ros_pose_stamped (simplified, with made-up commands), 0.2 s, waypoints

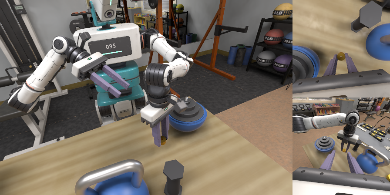R 451 -2 236, 52 63 -58, 77 -64 0, 50. L 578 98 67, 1 0 -100, 51 -86 1, 32. Base. Camera 934 -21 506, -81 18 -55, 27 96 -9
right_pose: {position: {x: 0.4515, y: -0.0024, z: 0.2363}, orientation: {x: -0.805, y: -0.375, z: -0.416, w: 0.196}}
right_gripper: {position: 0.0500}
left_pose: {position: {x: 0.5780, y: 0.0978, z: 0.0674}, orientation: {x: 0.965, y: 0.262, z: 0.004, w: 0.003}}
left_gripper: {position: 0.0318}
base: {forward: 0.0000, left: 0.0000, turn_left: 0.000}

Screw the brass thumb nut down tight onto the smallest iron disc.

right_pose: {position: {x: 0.4514, y: -0.0023, z: 0.2364}, orientation: {x: -0.805, y: -0.375, z: -0.416, w: 0.196}}
left_pose: {position: {x: 0.5665, y: 0.1140, z: 0.1097}, orientation: {x: 0.942, y: 0.336, z: 0.002, w: -0.002}}
left_gripper: {position: 0.0003}
base: {forward: -0.0001, left: 0.0000, turn_left: 0.000}
